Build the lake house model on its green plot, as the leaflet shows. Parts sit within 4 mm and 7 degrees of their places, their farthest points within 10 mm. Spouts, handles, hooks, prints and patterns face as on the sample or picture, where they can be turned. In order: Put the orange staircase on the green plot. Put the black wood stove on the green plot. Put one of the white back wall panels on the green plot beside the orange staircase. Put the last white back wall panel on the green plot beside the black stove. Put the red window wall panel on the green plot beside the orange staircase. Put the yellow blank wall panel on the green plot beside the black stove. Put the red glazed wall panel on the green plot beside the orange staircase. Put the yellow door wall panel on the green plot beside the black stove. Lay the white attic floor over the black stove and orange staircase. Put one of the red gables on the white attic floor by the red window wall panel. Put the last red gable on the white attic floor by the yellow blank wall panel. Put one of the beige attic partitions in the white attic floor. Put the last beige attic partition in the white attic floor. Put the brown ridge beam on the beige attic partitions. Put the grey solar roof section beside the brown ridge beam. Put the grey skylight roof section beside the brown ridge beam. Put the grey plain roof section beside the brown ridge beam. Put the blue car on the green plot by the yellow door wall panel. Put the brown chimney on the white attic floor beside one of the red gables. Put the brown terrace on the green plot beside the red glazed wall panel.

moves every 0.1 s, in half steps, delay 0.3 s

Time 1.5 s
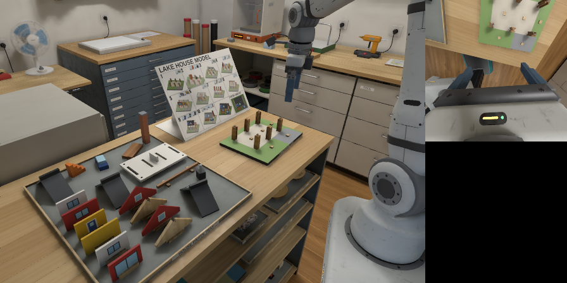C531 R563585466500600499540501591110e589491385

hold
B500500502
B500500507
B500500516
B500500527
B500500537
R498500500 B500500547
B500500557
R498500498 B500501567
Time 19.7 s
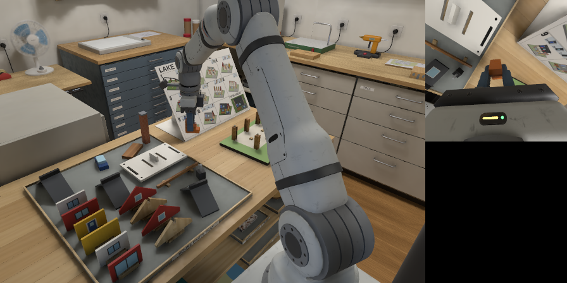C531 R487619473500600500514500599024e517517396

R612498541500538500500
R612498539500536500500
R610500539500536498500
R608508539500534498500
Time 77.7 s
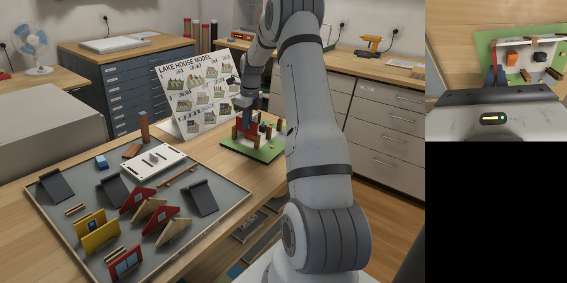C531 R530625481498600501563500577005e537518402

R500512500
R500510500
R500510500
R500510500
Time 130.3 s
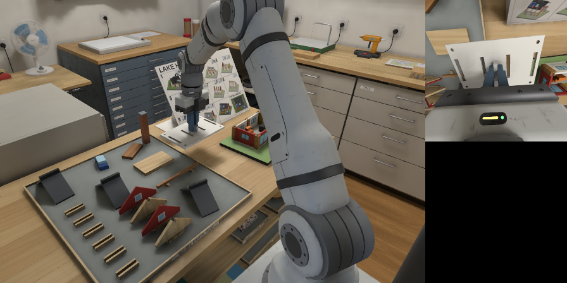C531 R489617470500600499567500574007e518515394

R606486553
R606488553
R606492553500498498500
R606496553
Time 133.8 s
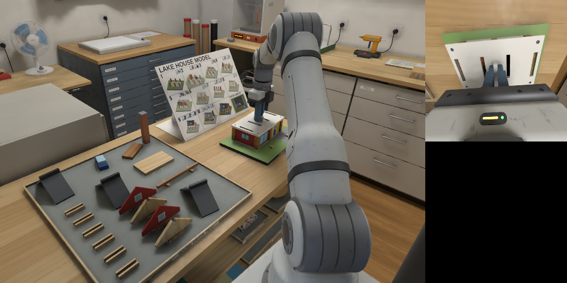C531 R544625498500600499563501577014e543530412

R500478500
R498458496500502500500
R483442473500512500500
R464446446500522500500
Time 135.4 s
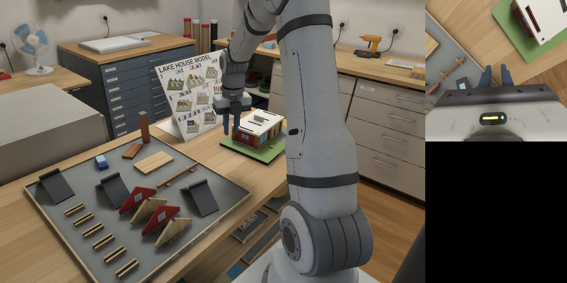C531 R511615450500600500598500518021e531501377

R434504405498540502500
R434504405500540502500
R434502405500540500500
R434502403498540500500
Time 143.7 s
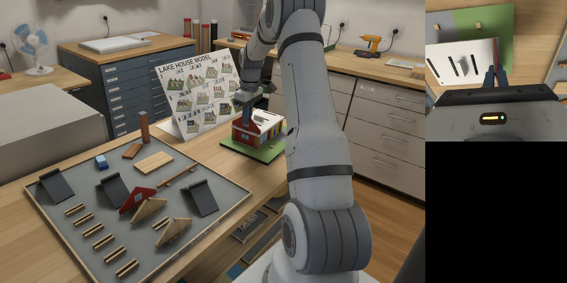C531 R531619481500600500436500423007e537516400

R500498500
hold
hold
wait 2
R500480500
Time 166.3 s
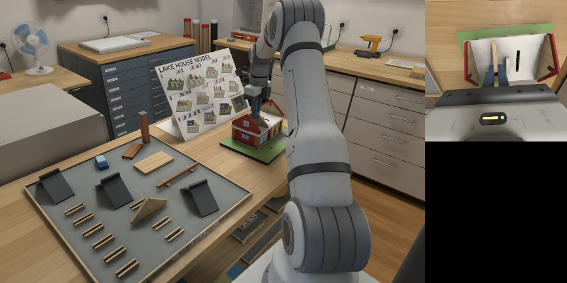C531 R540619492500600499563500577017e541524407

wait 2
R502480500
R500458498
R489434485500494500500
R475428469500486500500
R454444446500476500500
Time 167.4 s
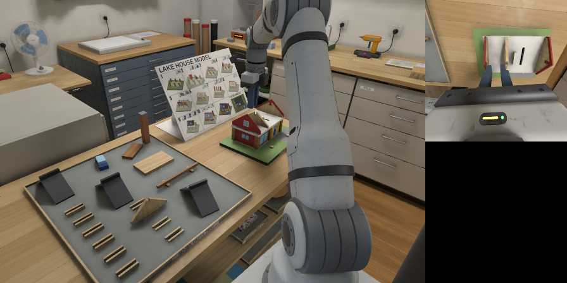C531 R532605482501600500551500586018e538513396

R428516413498462500500
R428516413498462500500
R428516415500462502500
R428516415500464502503
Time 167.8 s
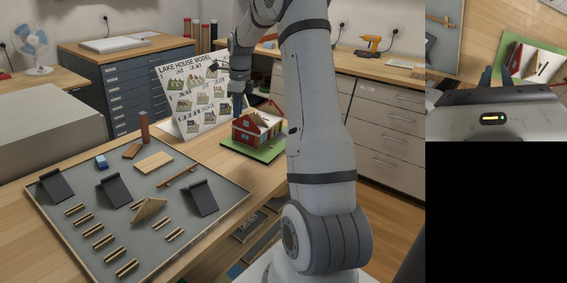C531 R517607465501600500526500596021e532504384

R428514413498464500500
R428516413498462500500
R428516413500462500500
R430516413500462502500
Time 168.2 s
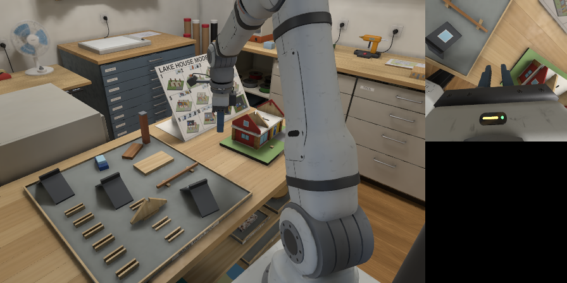C531 R502610447501600500500500600024e528500374

R428516413498464502500
R428516415498464500500
R428516415500462500504
R428516413500462500500
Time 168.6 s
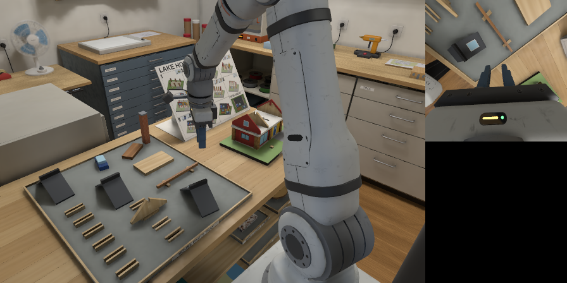C531 R488613429500600500474500597024e523497366

R430516413498462502500
R428516413498464502500
R430518415498464500500
R434528421500466500500
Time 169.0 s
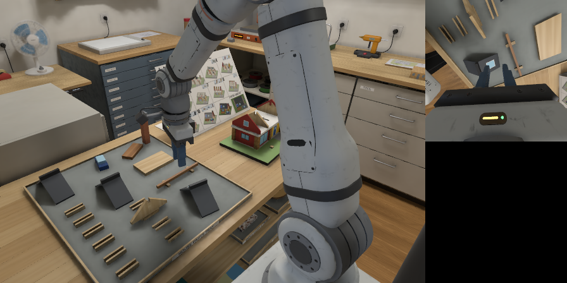C531 R473617412501600500449500586028e518496359

R443536431500470500500
R464538456498480502500
R483532479
R496520494
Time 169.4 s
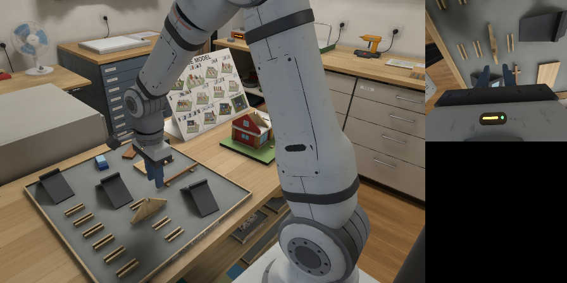C531 R460622396501600500430501572028e511497356

R498506498500500500500
hold
hold
R500520502
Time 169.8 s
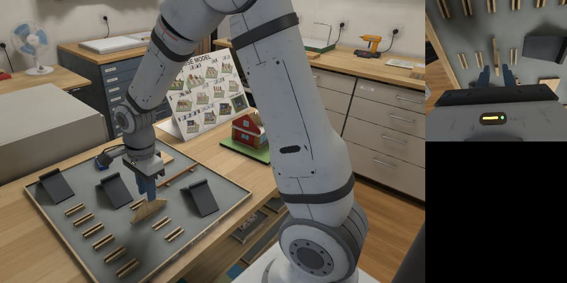C531 R458627393501600499428501569028e508499356

R500538502
R500546502
R498536502
R500520500
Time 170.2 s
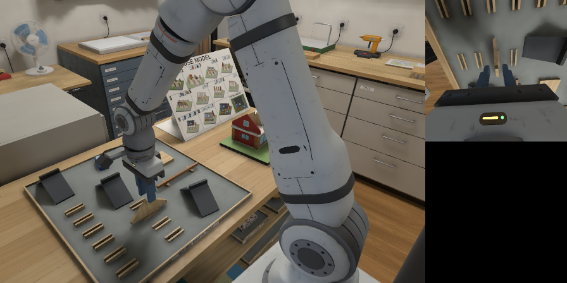C531 R458630393501600500427501569028e505500358

hold
hold
R500500500500500500472
hold
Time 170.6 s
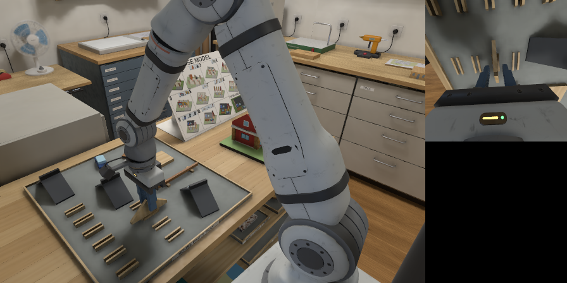C531 R458635393501600500427501569028e502502360

hold
hold
hold
hold
hold
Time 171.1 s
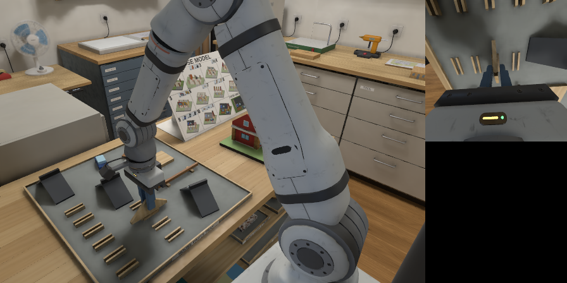C531 R458635393501600499427501569008e502502360

hold
R502478500
R506458504500502500500
R521438525500510500500
R540432548500518500500
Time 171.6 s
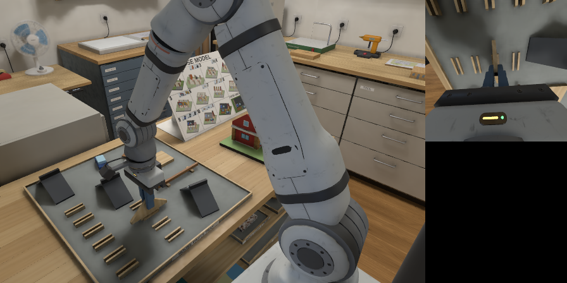C531 R458634393501600499427501569008e503502360

R557436569500526500500
R565448575500530500500
R566456579500532500500
R568458583500532498500
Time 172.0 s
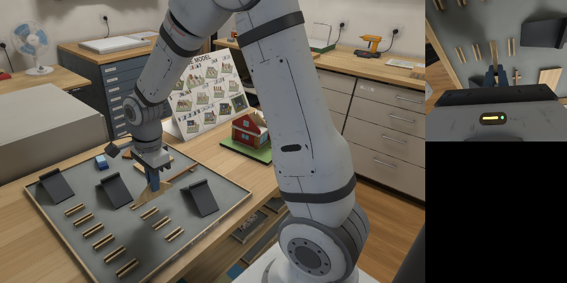C531 R464621402500600499436501576008e513497358

R570460583500532498500
R568462583502532498500
R568464583502532500500
R570466583500532500500
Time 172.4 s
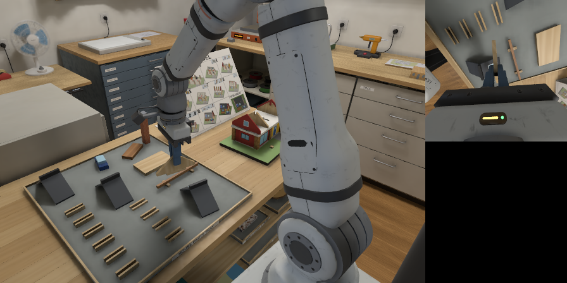C531 R478613418500600499454501589008e521496360

R570470583500532498500
R570472585500532498500
R570474585500534498500
R572474585502534500500
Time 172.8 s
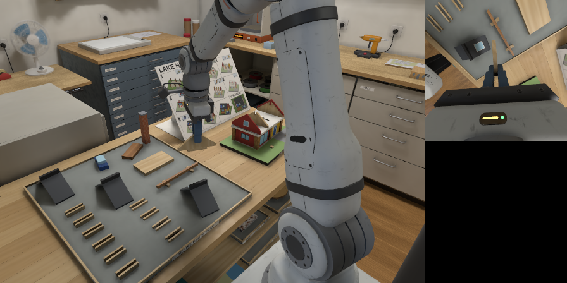C531 R492606435500600499476501597008e526496365

R570478585502534500500
R570480585500532500500
R570482585500534498500
R572484587500534498500
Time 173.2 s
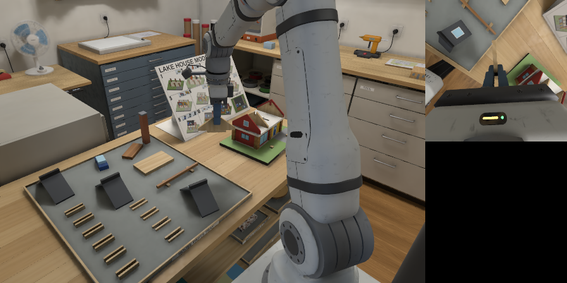C531 R507600452500600499499501600008e530499373

R572488585502534498500
R572492585502534500500
R572494587502534500500
R572496587500534500500
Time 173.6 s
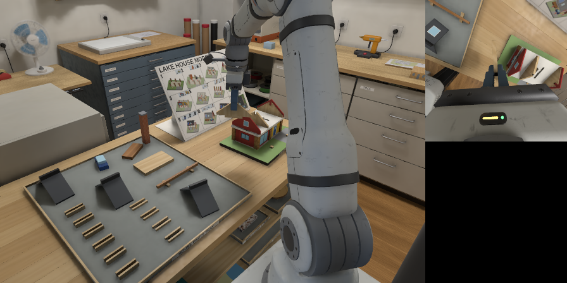C531 R521597470500600499523501597008e534505385

R572504585500532500500
R570512583500532500500
R566526579500530498500
R559542571500528498500
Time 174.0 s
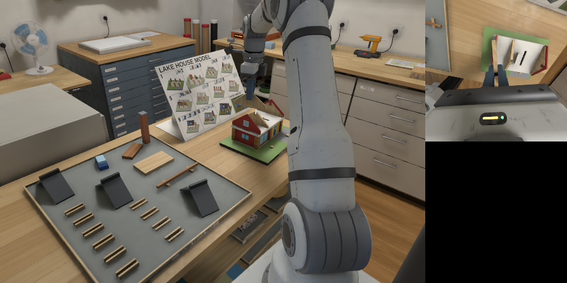C531 R536597487500600499546501589008e540515398

R542564552502520500500
R525574529502512500500
R510564510
R502544502
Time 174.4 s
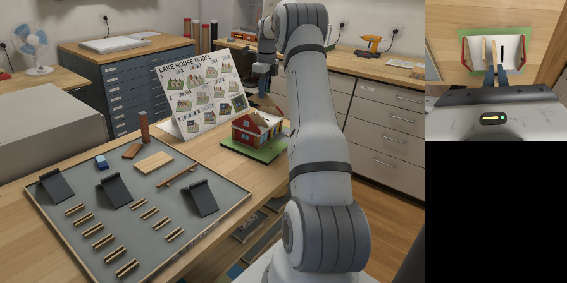C531 R548605502500600498562501579008e545529411

R500522500
hold
hold
hold
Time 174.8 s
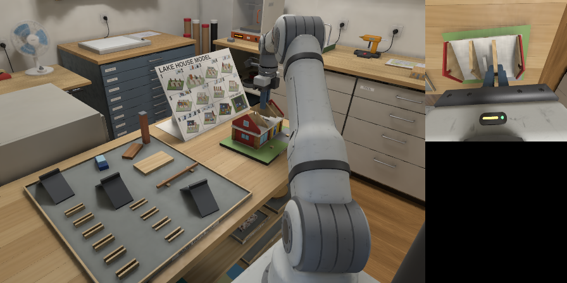C531 R549615503500600499563501578008e546533414

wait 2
R500504500
R500508500502502500500
R500510500
R500506500
R500506500
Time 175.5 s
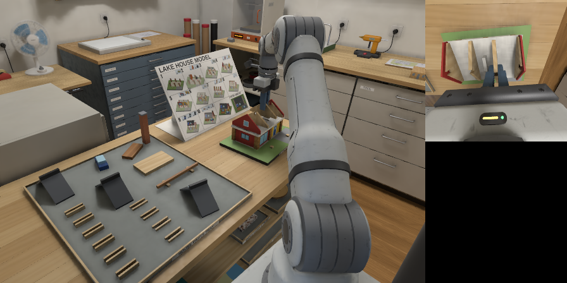C531 R549616503500600499563501577008e546533414

R500506500
R500508498
R500508498
R500510500
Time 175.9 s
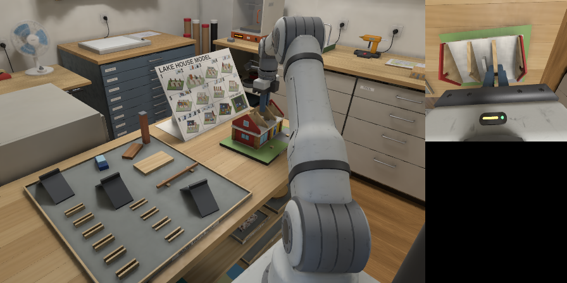C531 R549617503500600500564500577008e546533414

R500512500
R500514500
R500514500
hold
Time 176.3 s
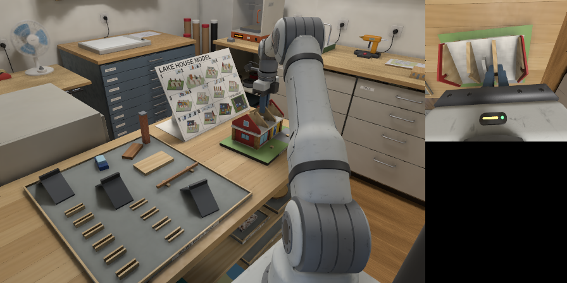C531 R549619503500600500564500577008e546533414

hold
R500504500
R500500500500500500510
R500498500
hold
